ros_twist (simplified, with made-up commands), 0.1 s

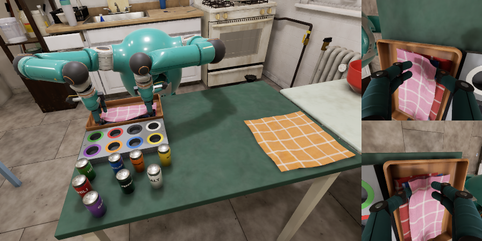R 450 -243 43, -35 0 -94, -94 0 35, 39, tips 0 -28 146, 12 27 147, -12 28 147. L 452 -45 44, -34 0 -94, 94 1 -34, 38, tips 0 28 146, 12 -27 147, -12 -27 147. Base. Camera 1131 -27 480, -78 13 -61, 21 98 -6

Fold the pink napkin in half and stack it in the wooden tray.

right_twist: {linear: {x: 0.000, y: 0.000, z: 0.000}, angular: {x: 0.00, y: 0.00, z: 0.00}}
right_gripper: {position: 0.042}
right_thumb: {thumb_x: 0.000, thumb_y: -0.031, thumb_z: -0.001}
right_index: {index_x: 0.000, index_y: 0.027, index_z: 0.001}
right_middle: {middle_x: 0.000, middle_y: 0.022, middle_z: -0.001}
left_twist: {linear: {x: 0.010, y: -0.001, z: -0.003}, angular: {x: 0.00, y: 0.00, z: 0.00}}
left_gripper: {position: 0.042}
left_thumb: {thumb_x: 0.000, thumb_y: 0.022, thumb_z: -0.002}
left_index: {index_x: 0.000, index_y: -0.028, index_z: -0.001}
left_middle: {middle_x: 0.000, middle_y: -0.028, middle_z: 0.001}
cmd_vel: {linear: {x: 0.000, y: 0.000}, angular: {z: 0.00}}
